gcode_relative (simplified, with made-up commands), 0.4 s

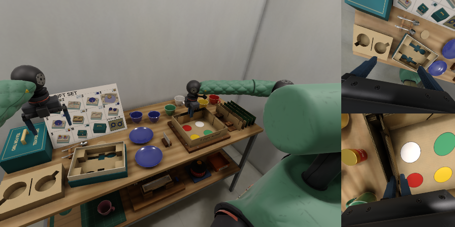R 767 -264 65, 0 0 -100, -100 9 0, 13. L 736 474 295, 0 0 -100, 0 -100 0, 110. Base. Camera 46 355 755, 68 -43 -59, -52 -85 2

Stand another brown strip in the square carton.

T1 G91 G1 X0.1 Y0.3 Z12.5
T2 G91 G1 X-0.3 Y0.1 Z0.2
